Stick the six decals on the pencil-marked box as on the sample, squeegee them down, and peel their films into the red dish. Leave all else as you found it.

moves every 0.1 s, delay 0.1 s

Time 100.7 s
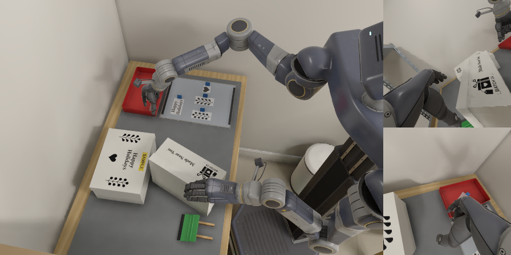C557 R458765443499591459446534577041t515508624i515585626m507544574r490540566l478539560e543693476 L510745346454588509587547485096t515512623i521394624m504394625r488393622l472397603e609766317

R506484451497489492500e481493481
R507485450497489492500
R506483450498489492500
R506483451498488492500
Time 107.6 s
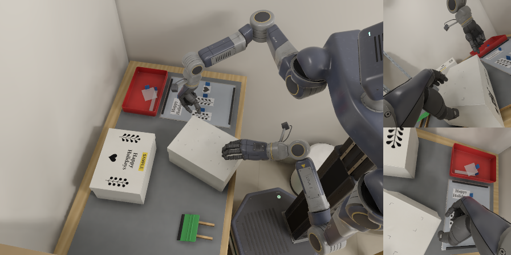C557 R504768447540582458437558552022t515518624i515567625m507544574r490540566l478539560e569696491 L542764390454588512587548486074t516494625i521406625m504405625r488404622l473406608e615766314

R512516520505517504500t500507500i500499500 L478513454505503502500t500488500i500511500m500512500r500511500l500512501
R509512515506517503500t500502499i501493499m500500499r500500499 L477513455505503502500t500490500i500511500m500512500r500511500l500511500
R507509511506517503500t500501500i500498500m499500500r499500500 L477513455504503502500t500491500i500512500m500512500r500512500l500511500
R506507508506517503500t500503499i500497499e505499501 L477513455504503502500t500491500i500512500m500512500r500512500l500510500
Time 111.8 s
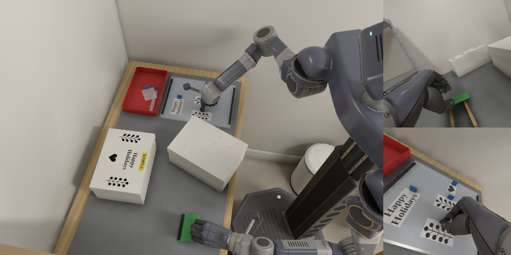C557 R515794469482598488530517594000t515540625i517552626m506544572r490540564l478539557e576713490 L509781330452580537581556485020t515471625i521436625m504436625r488435622l473433610e631762302

Rm500500497r500500497l501501498
R501497499t501509498i501491497m500500497l500500498
R501493499
R501484499m500500497r500500497l500500498e500491503
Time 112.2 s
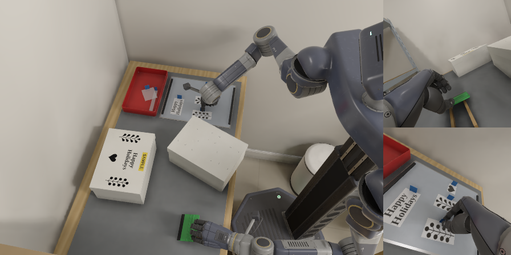C557 R515793469482598488530517594000t515543625i517553626m506544569r490540561l479540555e576712490 L508781330452580537581556485020t515471625i521436625m504436625r488435622l473433610e631762302

R501475499e501485505
R498468498500494500500e501481505
R494466496500487500500m500501498r500501499l500501499e502476506
R492467495500483500500
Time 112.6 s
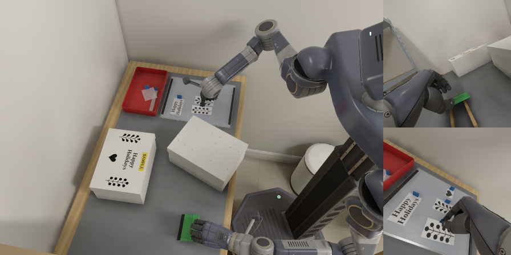C557 R514780468483598486521517596000t515543625i517553626m506544566r490540559l479540553e576704492 L509781330452580537581556485020t515471625i521436625m504436625r488435622l473433610e631762302

R491469495500481500500
R491471494500481500500m500500499r499501499
R490473492500481500500
R490476488500481500500e499482501
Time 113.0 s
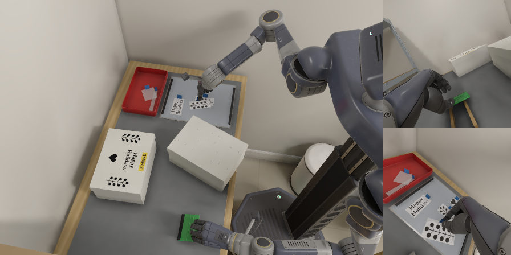C557 R509768465488598482493517598000t515543625i517553626m506545565r490541558l478541553e578695494 L509781330452580537581556485020t515471625i521436625m504436625r488435622l473433610e631762302

R489479484500481500500e495483500
R488482480500481501500e493488498
R488486476500481501500e490493497
R487490471500481500500e483495495
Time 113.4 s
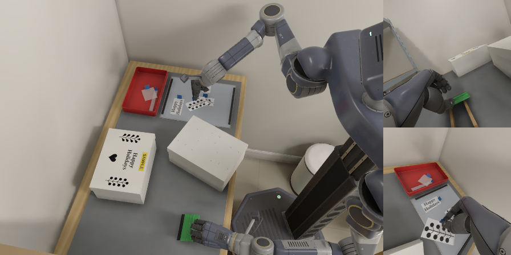C557 R504761458492598479468517593000t515543625i517553626m506545564r490541558l478541553e576690493 L509781330452580537581556485020t515471625i521436625m504436625r488435622l473433610e631763302

R486494467500482500500e479496494
R486497465500482500500
R486498463500481500500
R485499462499482500500
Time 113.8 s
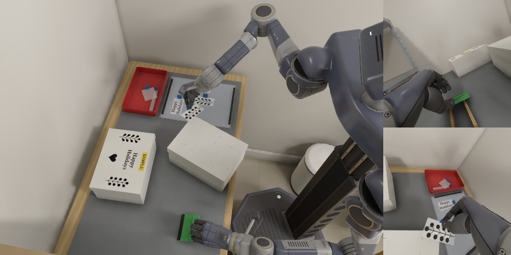C557 R497758442500598478440517578000t515543625i517553626m506545564r490541558l478541553e564689490 L508781330452580537581556485020t515471625i521436625m504436625r488435622l473433610e631762302

R486501462499483501500e474503487
R489505468500487501500
R493509478500493500500
R497508488
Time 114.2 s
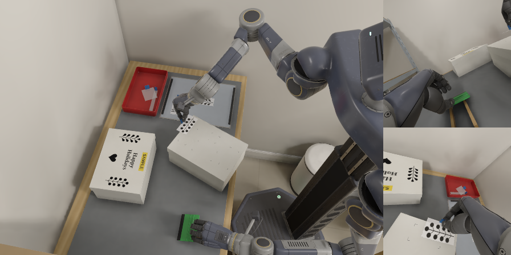C557 R492761428504598478426518565000t515543625i517553626m506545564r490541558l478541553e555691485 L508781330452580537581556485020t515471625i521436625m504436625r488435622l473433610e631762302

R500503496
hold
hold
R501500499501500501500
